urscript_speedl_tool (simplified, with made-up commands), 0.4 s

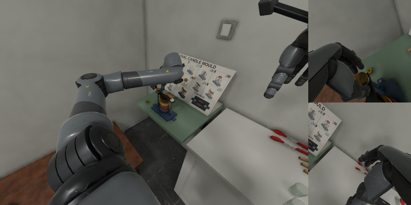R 304 148 254, 0 100 0, 77 0 64, 96, tips 17 -13 122, 29 106 124, 6 107 125, -18 107 121. L 24 390 617, -1 100 0, 70 1 -71, 38, tips 17 -20 123, 26 -73 125, 6 -74 125, -13 -41 66. Camera 542, 0 63 78, 100 0 0

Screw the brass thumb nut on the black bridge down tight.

right: speedl(in_tool([0.000, 0.000, 0.000, 0.00, 0.00, 0.00]), a=5)
right: rq_move(0)
right: set_thumb([0.000, 0.000, 0.000])
right: set_index([0.000, 0.000, 0.000])
right: set_middle([0.000, 0.000, 0.000])
right: set_ring([0.000, 0.000, 0.000])
left: speedl(in_tool([0.003, 0.006, 0.002, 0.00, 0.00, 0.00]), a=5)
left: rq_move(180)
left: set_thumb([0.000, -0.010, 0.000])
left: set_index([0.001, 0.012, 0.000])
left: set_middle([0.000, 0.014, 0.002])
left: set_ring([0.000, 0.000, 0.000])
